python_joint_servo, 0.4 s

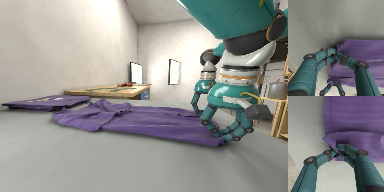R joints 83 108 -75 108 101 -67 -28, 419 -474 18, 1 2 -100, 68 74 2, 0, tips 0 -5 141, 12 8 144, -12 8 143. L joints 145 -16 -98 63 -72 57 151, 293 -340 20, 16 -18 -97, 71 70 -1, 0, tips 0 6 140, 12 -8 144, -12 -10 144. Torso joints 387. Base. Head -28 10. Camera 178 -44 168, 87 -46 -17, -47 -88 0
right.servo_j([1.449, 1.892, -1.306, 1.882, 1.770, -1.174, -0.489])
right.gripper.move(0.000)
right.move_thumb(0.000, -0.005, 0.141)
right.move_index(0.012, 0.008, 0.144)
right.move_middle(-0.012, 0.008, 0.143)
left.servo_j([2.532, -0.277, -1.714, 1.105, -1.252, 0.994, 2.632])
left.gripper.move(0.000)
left.move_thumb(0.000, 0.006, 0.140)
left.move_index(0.012, -0.008, 0.144)
left.move_middle(-0.012, -0.010, 0.144)
torso.move(0.387)
base.move(0.000, 0.000, 0.000)
head.move(-0.489, 0.176)

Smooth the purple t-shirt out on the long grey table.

right.servo_j([1.451, 1.886, -1.304, 1.879, 1.768, -1.178, -0.483])
right.move_thumb(0.000, 0.016, 0.127)
right.move_index(0.012, -0.011, 0.134)
right.move_middle(-0.012, -0.010, 0.135)
left.servo_j([2.529, -0.273, -1.717, 1.111, -1.253, 0.992, 2.633])
left.move_thumb(0.000, -0.016, 0.128)
left.move_index(0.012, 0.012, 0.134)
left.move_middle(-0.012, 0.011, 0.135)
head.move(-0.487, 0.176)
